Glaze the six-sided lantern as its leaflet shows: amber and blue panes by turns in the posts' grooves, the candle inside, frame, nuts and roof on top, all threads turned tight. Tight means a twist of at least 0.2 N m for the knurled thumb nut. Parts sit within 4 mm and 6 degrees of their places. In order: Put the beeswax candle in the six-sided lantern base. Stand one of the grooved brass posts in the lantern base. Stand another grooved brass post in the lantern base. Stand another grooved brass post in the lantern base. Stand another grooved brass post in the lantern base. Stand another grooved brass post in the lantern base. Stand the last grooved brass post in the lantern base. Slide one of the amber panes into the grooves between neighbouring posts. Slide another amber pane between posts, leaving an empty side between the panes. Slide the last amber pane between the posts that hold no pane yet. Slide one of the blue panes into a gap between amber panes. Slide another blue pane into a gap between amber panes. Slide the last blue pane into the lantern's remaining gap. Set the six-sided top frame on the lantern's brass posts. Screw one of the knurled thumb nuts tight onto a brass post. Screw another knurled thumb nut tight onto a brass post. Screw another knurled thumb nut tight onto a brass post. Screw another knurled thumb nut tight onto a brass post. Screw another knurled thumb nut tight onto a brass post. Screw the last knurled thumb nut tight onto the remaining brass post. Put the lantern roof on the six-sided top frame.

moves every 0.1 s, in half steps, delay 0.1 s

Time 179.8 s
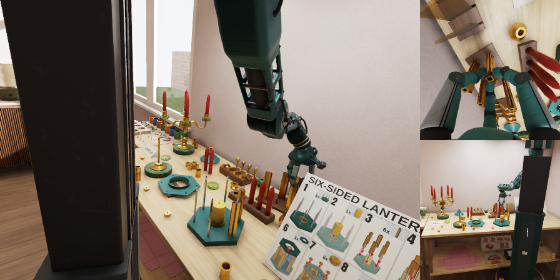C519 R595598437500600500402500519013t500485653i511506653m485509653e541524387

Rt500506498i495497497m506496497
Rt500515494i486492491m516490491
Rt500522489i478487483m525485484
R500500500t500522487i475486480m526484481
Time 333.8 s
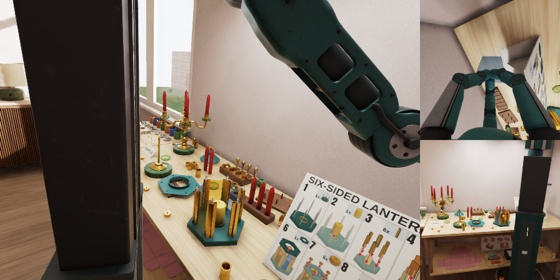C519 R664559316512599496404513527000t500494651i506503652m491505652e575518331

R420502412500522504500
R402516430499522508500
R390530451501518510500
R387540467501516510500
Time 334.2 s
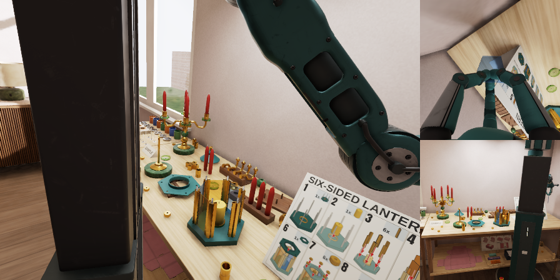C519 R646560299508599494410510542000t500494651i506503652m491505652e563528326

R385548483501514508500
R384552495503512506500
R385554507506508505500
R386558515508506505500
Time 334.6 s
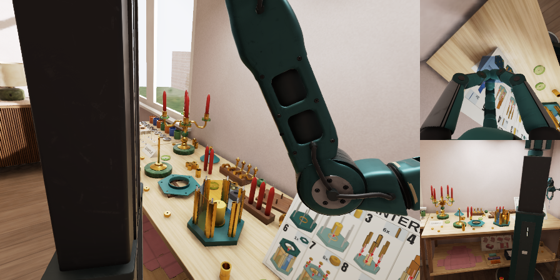C519 R621570295503600496414505550000t500494651i506503652m491505652e544539328

R402558519506504505500
R430556515506502505500
R461542510
R485520505
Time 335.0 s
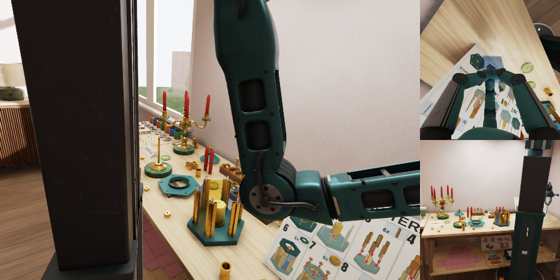C519 R602582299501600500415501553000t500494651i506503652m491505652e529545333

R498504500500500502500
hold
R500500500
B497500500
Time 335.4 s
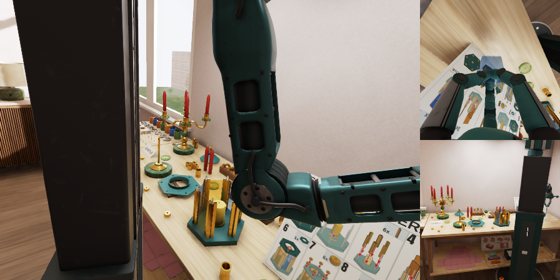C519 R602583299500600500415500553000t500494651i506503652m491505652e529545333

B489500500
B477500500
B465500500
B454500500
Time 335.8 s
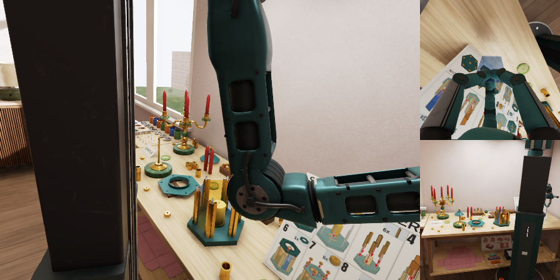C519 R597584298499600500415499553000t500494651i506503652m491505652e520545331

B445500501
B439500501
B436500501
B434500500
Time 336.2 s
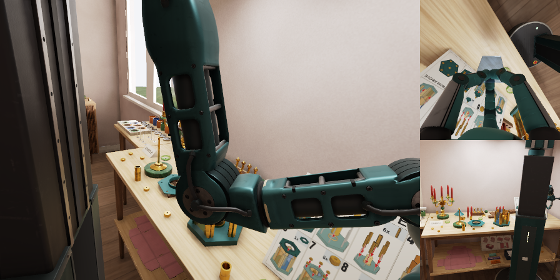C519 R572583292500600500415500553000t500494651i506503652m491505652e496545325

B435500500
B440500500
B446500501
B455500501
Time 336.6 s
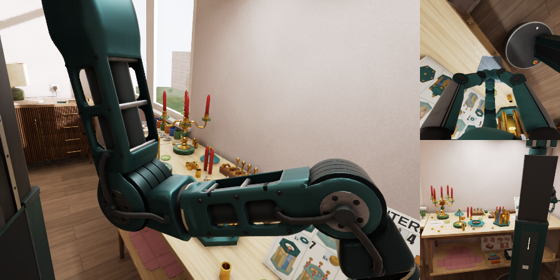C519 R546583286500600500415500552000t500494651i506503652m491505652e470545320

B465500501
B477500500
B489500500
hold
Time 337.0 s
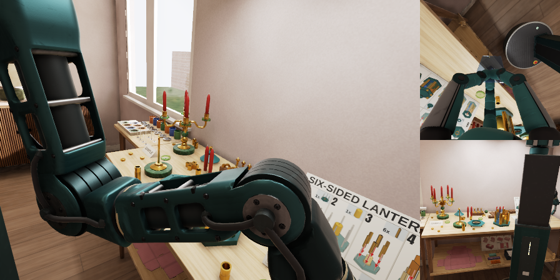C519 R533583283500600500415500552000t500494651i506503652m491505652e460545317

hold
hold
hold
hold
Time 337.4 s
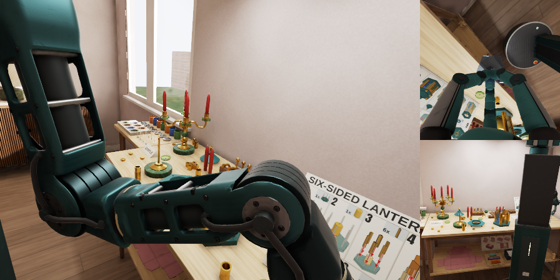C519 R534583284500600500415500552000t500494651i506503652m491505652e460545317

hold
hold
hold
R504470504502500500500
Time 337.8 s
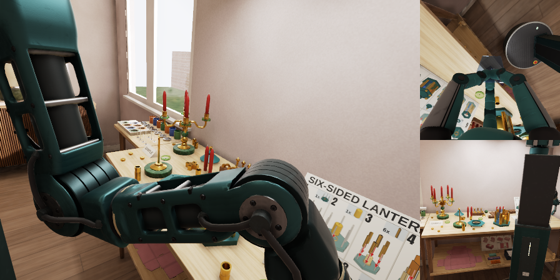C519 R533583284500600500415500552000t500494651i506503652m491505652e460545317

R501438508504500498500
R500412522504498498500
R496402542502494500500
R491414571500490502500
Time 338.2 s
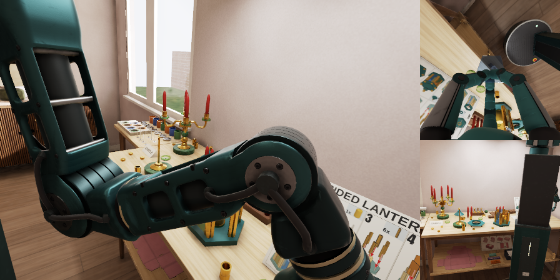C519 R533569287501600502414500551000t500494651i506503652m491505652e465544316

R489436595500488502500
R489462611500488502500
R488480619502490502500
R486492621502492502500
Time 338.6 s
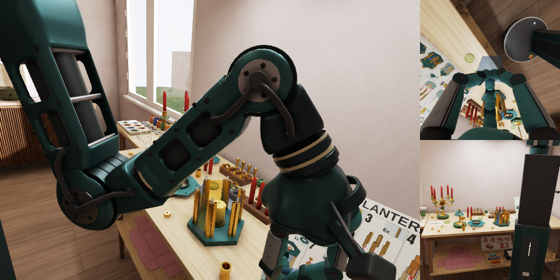C519 R531557307500600501410500544000t500494651i506503652m491505652e466544322

R488496621502492502500
R488500621504492500500
R488500621504494500500
R488500621502496500500
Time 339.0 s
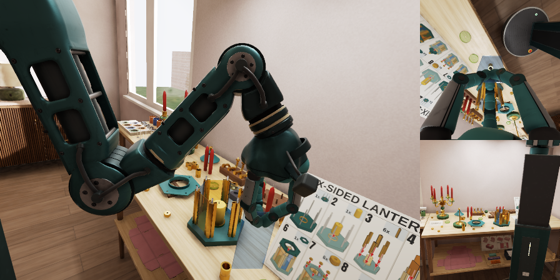C519 R528557333500600502408499539000t500494651i506503652m491505652e465544330

R490500622502496500500
R490500620
R488500619
R488500619
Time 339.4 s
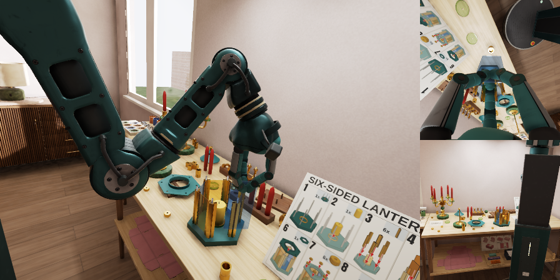C519 R526557359500600503407499537000t500494651i506503652m491505652e467542341

R488502619
R488508617
R489514607
R493526572
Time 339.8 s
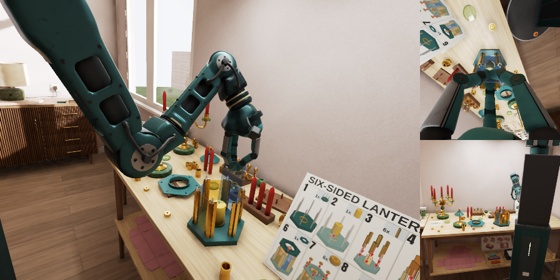C519 R523558385500600502407499537000t500494651i506503652m491505652e469538353

R497536534
R499526508
hold
hold
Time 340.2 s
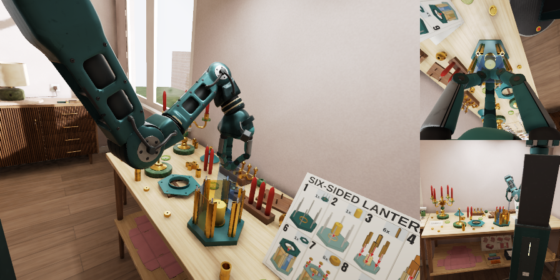C519 R523563392500600503407499537000t500494651i506503652m491505652e468538354

hold
R498508498500500496500
R498516496499502492500
R498522496499502492500
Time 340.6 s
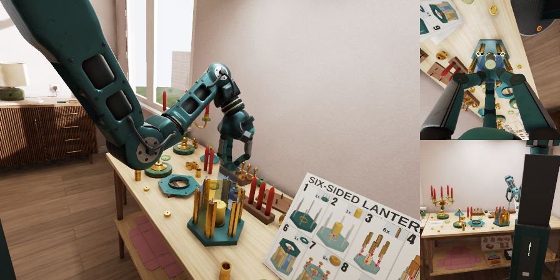C519 R522565391501600503407500537000t500494651i506503652m491505652e466539352

R498522498
R500514500
R500506500
hold
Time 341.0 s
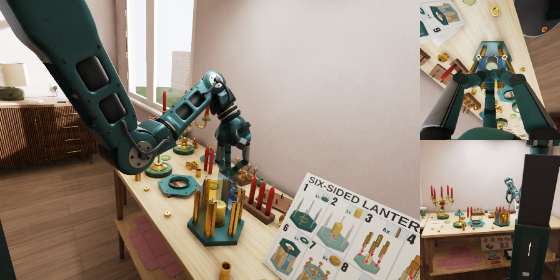C519 R522568391504600503408503538000t500494651i506503652m491505652e465540351

hold
R500524500
R500550500
R500564500
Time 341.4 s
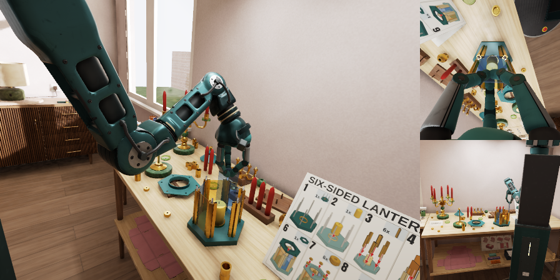C519 R522572391504600502408503538000t500494651i506503652m491505652e464540350

R500566500
R500568500
R500568500
R500564500
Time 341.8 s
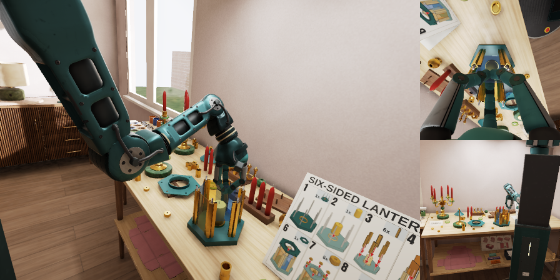C519 R523586391504600502408503538000t500494651i506503652m491505652e461542347

R500558498
R500542500
R500524500
R500510500
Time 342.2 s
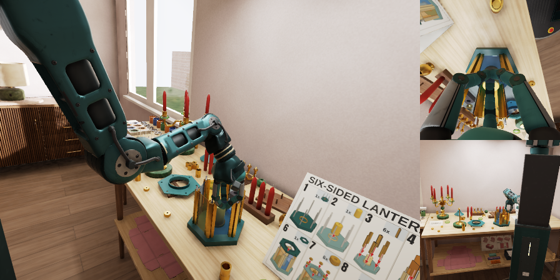C519 R522597391504600502408503538000t500494651i506503652m491505652e461542346

hold
hold
Rt500514492i481489486m520488486
Rt500505497i493496496m507496496
Rt500499500i501500500m499500500
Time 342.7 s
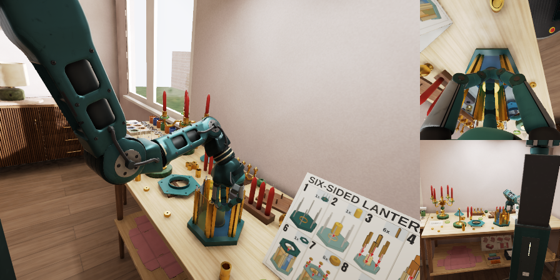C519 R522598391504600503408503538000t500493651i506503652m490506652e461542346

Rt500499500
Rt500498500i501501500m499500500
Rt500498499i502501499m499501499
Rt500495500i506504500m496502500
Rt500489501i511507500m492505500
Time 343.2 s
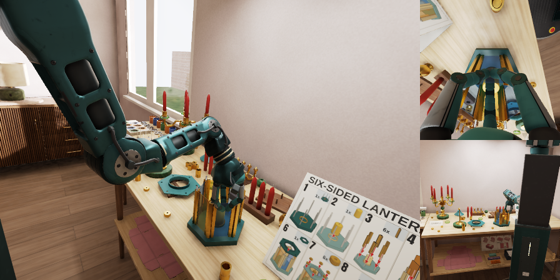C519 R522598391504600503408503538005t500490651i508505652m488507652e461542346

Rm493504500
Ri505503501m497502500
hold
hold
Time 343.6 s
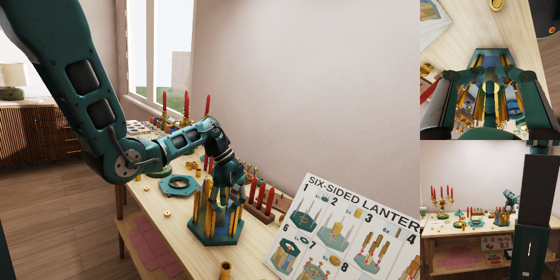C519 R522598391504600503408503538025t500480652i518510653m481511652e461542346

R500482500
R500462500
R500446500
R500442500
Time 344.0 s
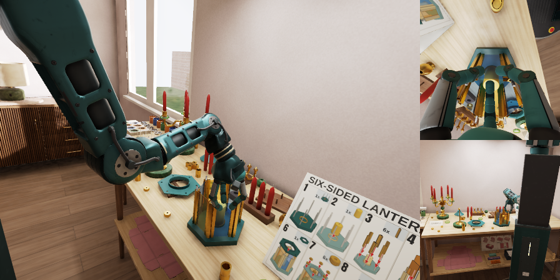C519 R522593391504600503408503538025t500480652i518510653m482511652e461542346

R500450500
R500464500
R500480500
hold
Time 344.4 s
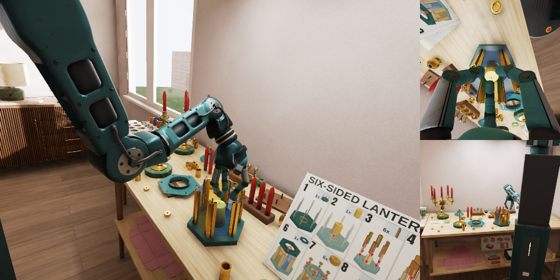C519 R522583391504600503408503538024t500480652i518510653m482511652e462542348

hold
hold
B500500502
B502500510
B504500521
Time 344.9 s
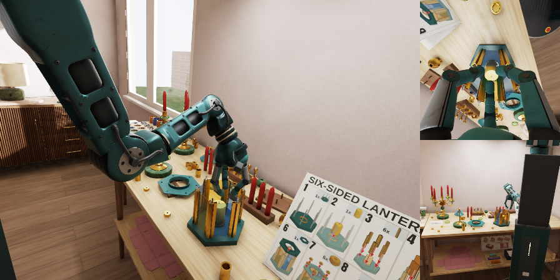C519 R522583391504600503407503538024t500480652i518510653m482511652e462542348

B506500532
B507500542
R500502502 B509500551
B510501559
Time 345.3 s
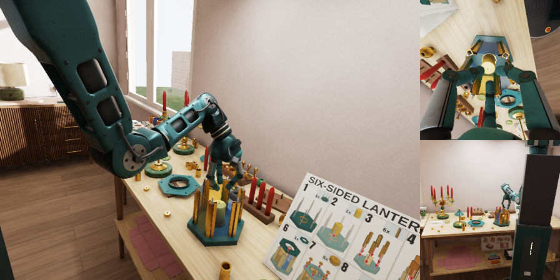C519 R517583402504600503404503528024t500480652i518510653m482511652e461542353

R498500502 B511501566
B512501572
R499500502500498500500 B514501577
B514501580
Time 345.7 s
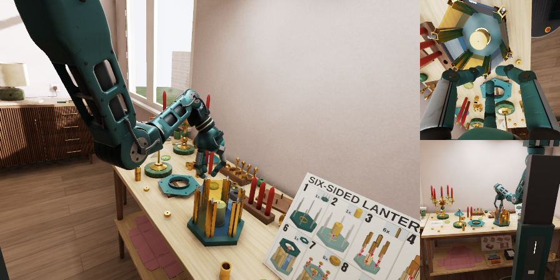C519 R503583421503600504400503508024t500480652i518510653m482511652e458542362

B514501581
B514501580
B514501579
B513501576
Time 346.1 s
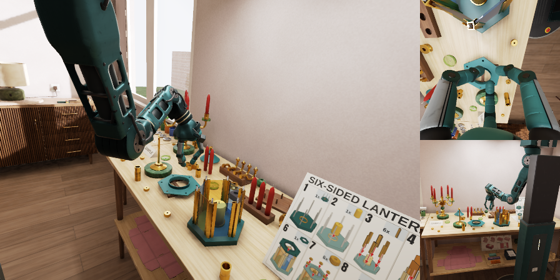C519 R482583439502600504401503483024t500480652i518510653m482511652e453542372

B513501573
B512501566
B510501559
B509501551
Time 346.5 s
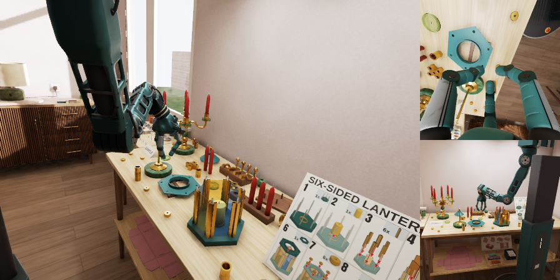C519 R461583451501600505407503463024t500480652i518510653m482511652e447542378

B507501542
R502498499 B506500531
B504500520
B502500510
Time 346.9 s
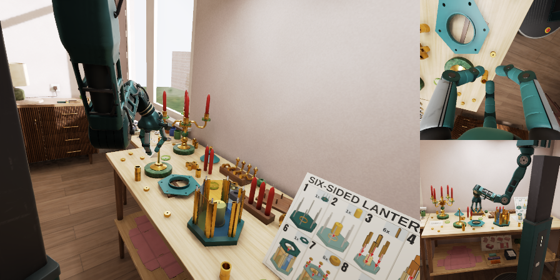C519 R449583455501600505412503453024t500480652i518510653m482511652e443542381

R503500498500502500500
hold
hold
hold
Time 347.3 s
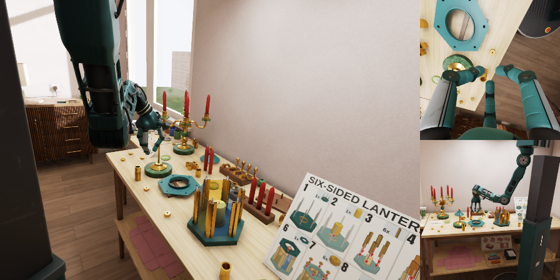C519 R448583455501600505412503452024t500480652i518510653m482511652e443542381

hold
R518514509500494500500t500496500i503502500m497502500
R538530518497486499500t500491500i508505500m492504500
R559548523497478499500t500486500i513507500m488507500
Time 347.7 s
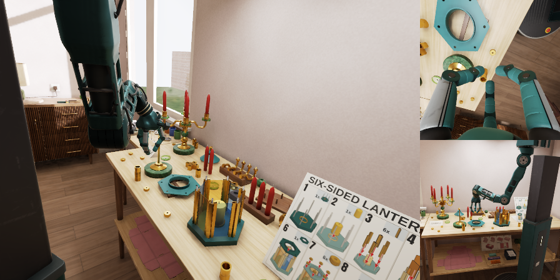C519 R451585457501600504414503450028t500477652i519511653m480511652e445542382

R572558529497472499500t500483500i515509500m485508500
R580566533497468499500t500483500i516509500m484509500
R579568536497468499500t500483500i516509500m484509500
R573570530500470500500t500483500i516509500m484509500
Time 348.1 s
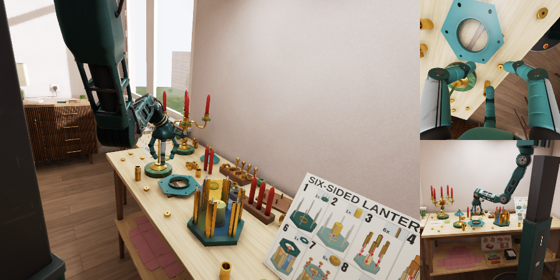C519 R466598463500600501426501433068t500457653i536521653m464521653e451540385

R561570527500472500500t500482500i516509500m484509500
R540562517500480500500t500485500i514508500m486508500
R518546509502488499500i509505499
R504524502
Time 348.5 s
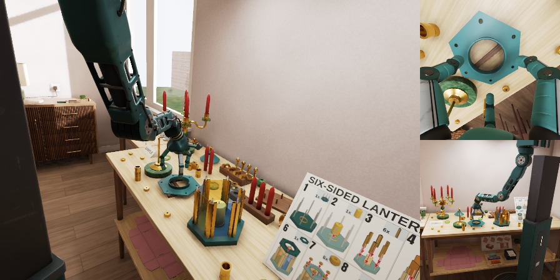C519 R477612468500600499438499421110t500436653i555532653m445532653e455537391

R500508500
hold
R500500500500500500500
R501502502
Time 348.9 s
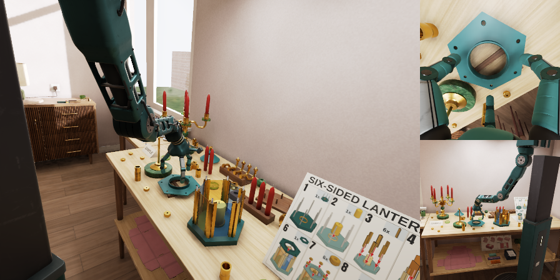C519 R477614468500600500439500421116t500434653i557533652m443533653e455537391

R507514503
R512528504
R511536505
R505538504
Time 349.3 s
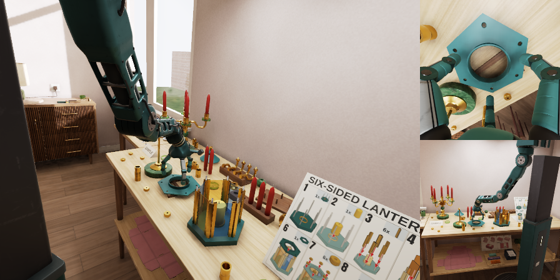C519 R479618468500600500439500420116t500434653i557533652m443533653e457535395

R501532502
R500524500
R500514500
R500504500
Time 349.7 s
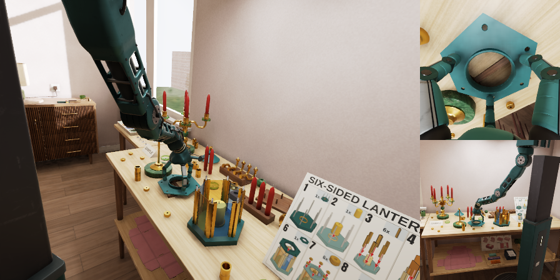C519 R479624469500600500439500420116t500434653i557533652m443533653e458532399

hold
hold
Rt500507500i495497500m504498500
Rt500512500i490494500m509495500
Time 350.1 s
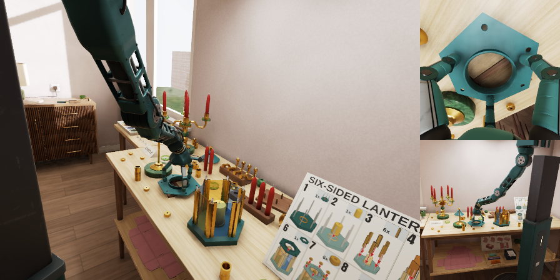C519 R479624469500600500439500421115t500434653i557533652m443533653e458532399

Rt500511500i489494500m509495500
Rt500507500i489494500m510494500
Rt500493500i496497500m509495500
Rt500497500i493496500m505497500
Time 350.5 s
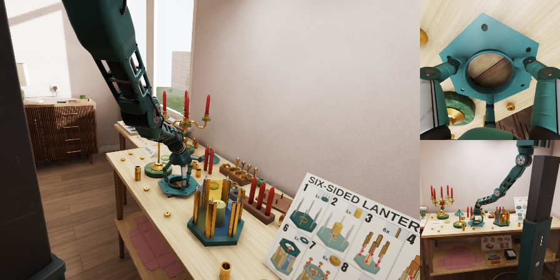C519 R479624469500600500439500421095t500443653i547527652m452528653e458532399

Rt500510499i480488497m519489497
Rt500524497i467481491m531482492
Rt500525497i466480490m534481491
Rt500524497m533481491
R501484502
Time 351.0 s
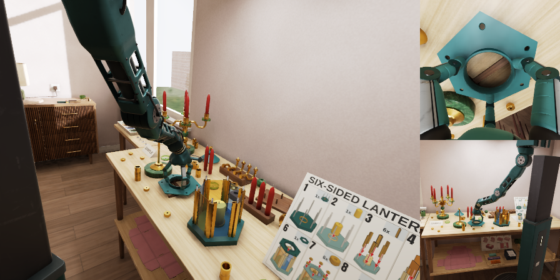C519 R479624468500600500439500420090t500444653i545526652m455526652e458532399

R501458502500502500500
R501426502500514500500
R499398498500532500500
R501380494500546500500
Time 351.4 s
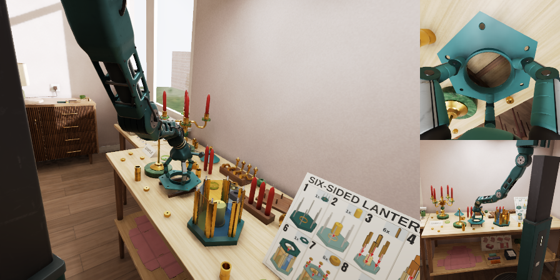C519 R479614469500600500434500425090t500444653i545526652m455526652e456536393

R507376486500550500500
R522386468498552501500
R539404443498554501500
R553430421497554499500
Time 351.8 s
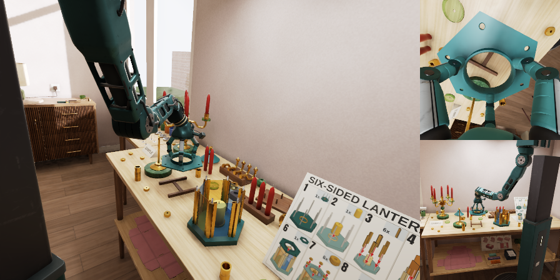C519 R482589464500600501411500454090t500443653i545526652m455526652e456538389

R564454405497554499500
R568472397497548499500
R570486396499536498500
R572494395499522498500
